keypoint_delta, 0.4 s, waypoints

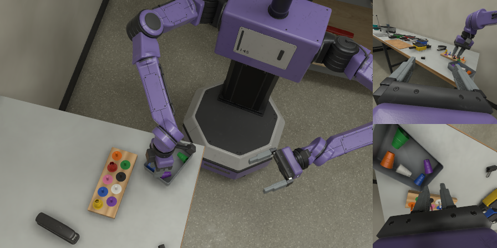R 7 1432 503, -14 97 -18, 27 -14 -95, 28. L 328 1354 466, -92 7 -37, -37 5 93, 94. Camera 1530, 7 90 42, 100 -7 0

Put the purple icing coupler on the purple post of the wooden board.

R513522515544505507540503506 L500500500500501499500501499
